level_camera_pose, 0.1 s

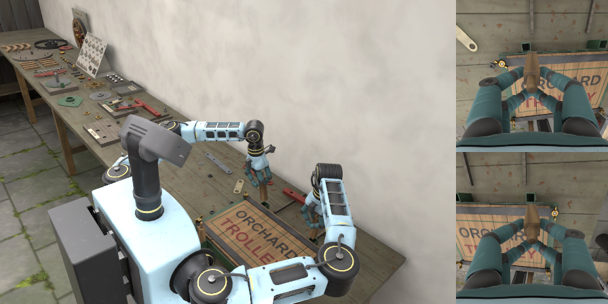R 312 786 836, 2 99 16, 65 11 -76, 16, tips 18 -16 131, 19 16 131, -19 5 127, -19 -6 127. L 144 785 1045, 15 99 -1, 60 -10 -79, 16, tips 19 16 130, 19 -16 131, -19 -5 127, -19 6 127. Base. Camera 1797, 2 53 85, 100 -3 0
R578696459502599516565511424016t500500500i500500500m500500500r500500500 L536696511515599499560490421016t500500500i500500500m500500500r500500500 B500500500

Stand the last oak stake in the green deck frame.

R581701462502596527567518428001t500515494i500476489m500490495r500510495 L536701516527596498559482421001t500482493i500528486m500514492r500485492
